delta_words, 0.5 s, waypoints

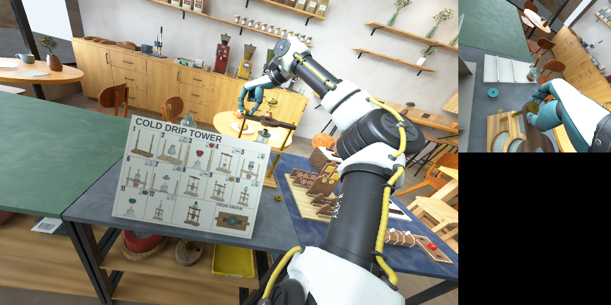R 110 170 610, 0 100 -1, -77 0 64, 21, tips 15 30 124, 24 66 125, 6 66 125, -9 40 61, -21 40 55. Base. Head -57 23. Camera 1239, 12 51 85, 97 -23 0

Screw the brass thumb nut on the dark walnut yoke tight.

R right 1 cw 46 close 15t504532486i498483494m499482492r500501496l500500497 B500500500 E500500
